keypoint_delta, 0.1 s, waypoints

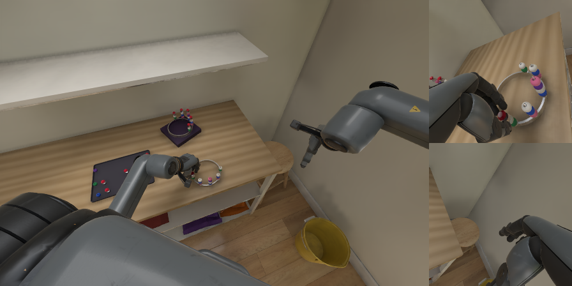R 306 427 309, 0 100 0, 61 0 79, 96, tips 17 -13 122, 29 106 123, 6 107 125, -18 107 121. L -97 649 350, -1 100 -1, -49 -1 -87, 19, tips 16 -29 124, 25 -65 124, 6 -65 125, -13 -40 66. Camera 1500, 0 78 63, 100 0 0

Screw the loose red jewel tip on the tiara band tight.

R500500501501499498499500499 L501500501498500496502500504t500500500i500500500m500499500r500500500
